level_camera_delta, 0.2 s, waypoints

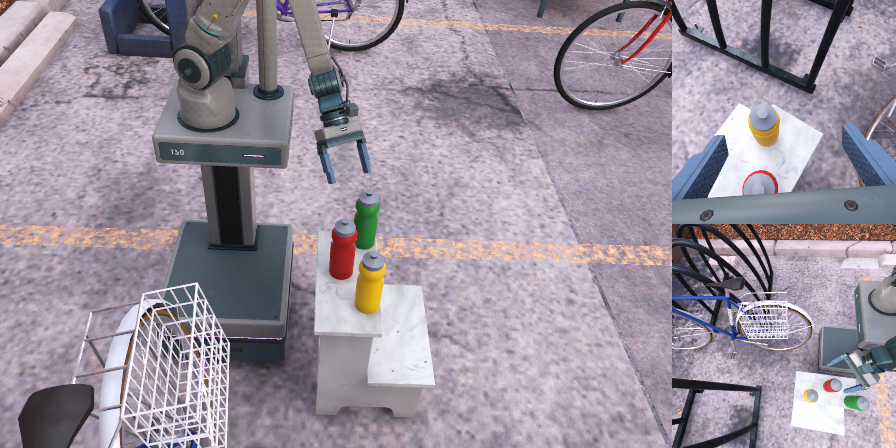R 82 865 1109, 30 78 -55, -81 -10 -58, 98. Camera 1787, 4 68 73, 100 -6 0

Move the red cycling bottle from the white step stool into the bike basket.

R504533513509483505500
